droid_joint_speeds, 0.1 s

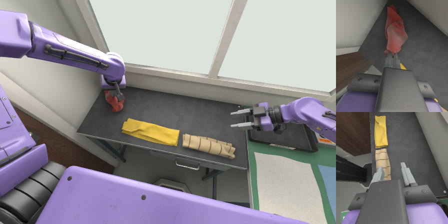R joints 106 76 58 113 -25 -60 -63, 444 -200 968, 2 76 -65, 100 -2 0, 49. L joints 145 29 10 113 -59 -59 92, 486 362 957, 11 36 -92, 48 -83 -27, 2. Torso joints 776. Base. Head 12 58. Camera 117 14 1478, 52 11 -85, 21 -98 0

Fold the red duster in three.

[0.00, 0.00, 0.00, 0.00, 0.00, 0.00, 0.00, 0.48, -0.10, -0.15, 0.32, -0.44, 0.67, -0.71, -0.57, 1.00, 0.000, 0.000, 0.000, 0.00, 0.00, 0.00]
